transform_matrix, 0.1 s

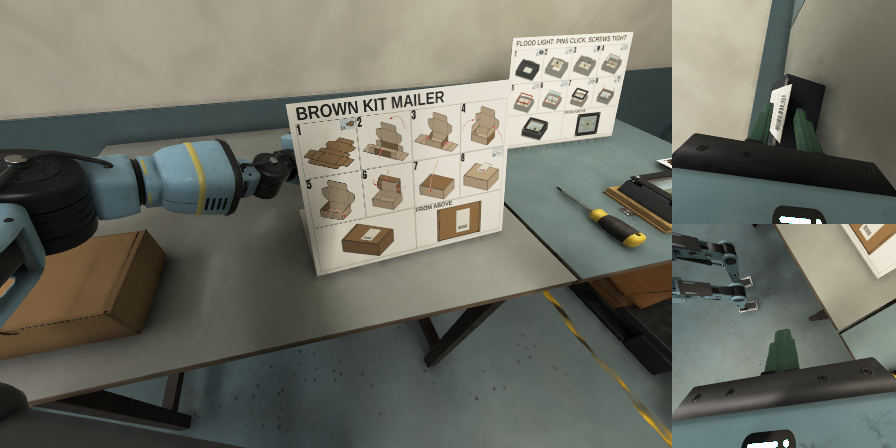R 398 -387 973, 0 40 -92, 100 0 0, 0. L 808 139 876, 93 -31 -19, -21 -3 -98, 30. Base. Head 8 47. Camera 221 11 1218, 68 9 -73, 13 -99 0
right matrix: 0.003 1.000 -0.002 0.398 0.918 -0.002 0.398 -0.387 0.398 -0.003 -0.918 0.973; gripper: 0.000
left matrix: -0.302 -0.213 0.929 0.808 -0.949 -0.028 -0.314 0.139 0.094 -0.977 -0.194 0.876; gripper: 0.030
base: 0.000 0.000 0.000
head: 0.133 0.817

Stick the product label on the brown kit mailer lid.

right matrix: 0.003 1.000 -0.001 0.398 0.918 -0.002 0.398 -0.387 0.398 -0.003 -0.918 0.973
left matrix: -0.301 -0.213 0.930 0.808 -0.949 -0.028 -0.314 0.139 0.093 -0.977 -0.193 0.877; gripper: 0.000
